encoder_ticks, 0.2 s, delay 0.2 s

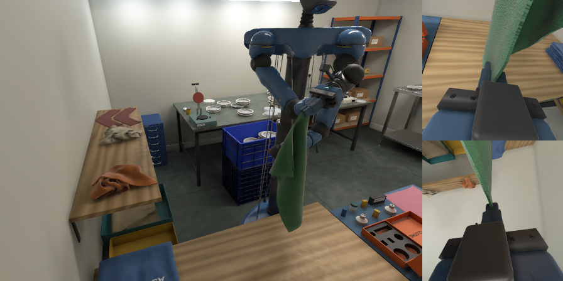R joints -37 55 81 -68 -108 -131, 657 -25 1415, 56 -68 -47, 78 63 3, 3. L joints -46 10 78 -67 -66 82, 565 -19 1015, 88 29 -38, 32 -95 0, 12. Torso joints 834. Base. Camera 1466 -145 1676, -87 -23 -44, -25 97 -2
1625,2672,2967,1275,819,559,3,1523,2162,2933,1289,1302,2984,12,834,0,0,2048

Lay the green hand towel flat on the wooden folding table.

1625,2672,2967,1274,818,557,0,1524,2162,2935,1290,1302,2982,6,834,0,0,2048
